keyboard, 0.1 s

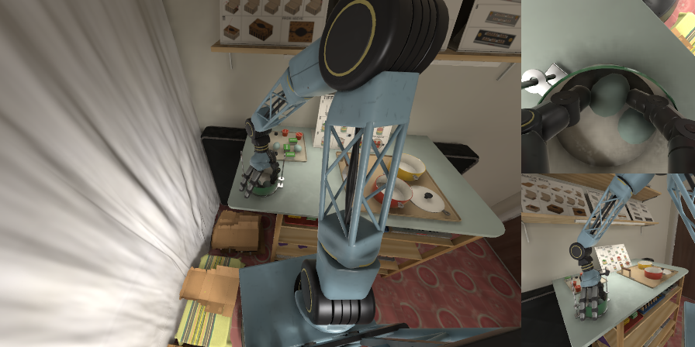R 30 645 520, 14 96 -24, -85 -1 -53, 37, tips 0 -31 176, 30 122 159, 0 30 178, -30 119 161. Base. Camera 696, 0 74 67, 100 0 0

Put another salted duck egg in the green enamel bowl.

> x1 thumb 0 -3 1 index 0 -1 0 middle 0 4 1 ring 0 -2 0
